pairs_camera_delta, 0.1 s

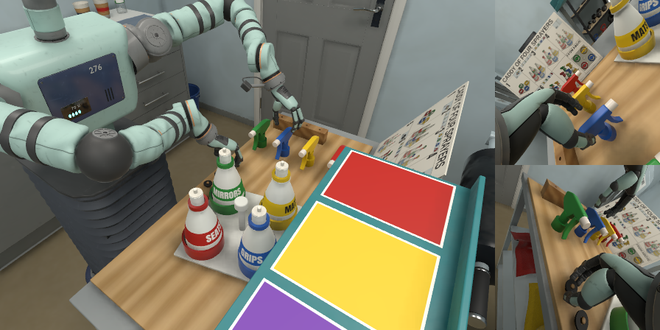R -57 -4 891, 2 76 65, 100 -1 -1, 20, tips 13 22 104, 20 55 105, 5 55 105. L 113 -118 876, 1 75 66, -82 -37 44, 45, tips 12 -11 105, 20 -68 106, 6 -68 105. Base. Camera 607, -2 -76 -66

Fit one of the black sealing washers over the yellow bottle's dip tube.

R: position x=+0 y=-3 z=-3 grip=-15 thumb thumb_x=+0 thumb_y=+3 thumb_z=-1 index index_x=+0 index_y=-2 index_z=+0 middle middle_x=+0 middle_y=-2 middle_z=-1 | L: grip=-1 thumb thumb_x=+0 thumb_y=-1 thumb_z=+0 index index_x=+0 index_y=+1 index_z=+0 middle middle_x=+0 middle_y=+0 middle_z=+0 | base forward=+0 left=+0 turn_left=+0.0
